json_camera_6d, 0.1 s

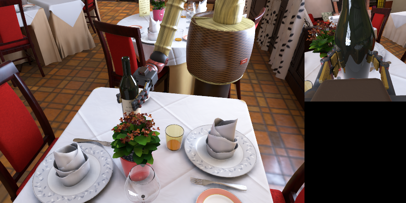R -99 1 898, -47 70 -54, -87 -26 42, 69. Camera 712, -1 -82 -58
{"arm": {"position": [-0.099, 0.001, 0.898], "rotation": [-0.152, -0.668, -0.729, -0.871, -0.258, 0.418], "gripper": 0.069}}

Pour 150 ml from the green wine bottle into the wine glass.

{"arm": {"position": [-0.099, -0.002, 0.896], "rotation": [-0.152, -0.667, -0.729, -0.872, -0.257, 0.417], "gripper": 0.059}}
